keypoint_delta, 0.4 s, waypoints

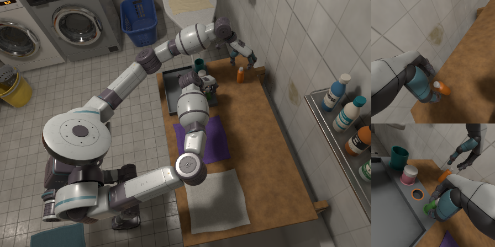R -17 1191 884, 2 100 -1, 78 -1 63, 21, tips 20 35 153, 30 77 155, 6 76 154. L 183 1117 1011, -1 100 0, -95 -1 32, 65, tips 21 -15 153, 30 -100 155, 6 -101 155. Base. Camera 1268, -10 86 50, 99 12 0

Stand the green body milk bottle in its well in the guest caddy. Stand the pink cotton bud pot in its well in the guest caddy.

R500500500512501510488501491t501507498i500496499m500498499 L499507499507500500497499504t500496500i500504500m500503500 B500500500
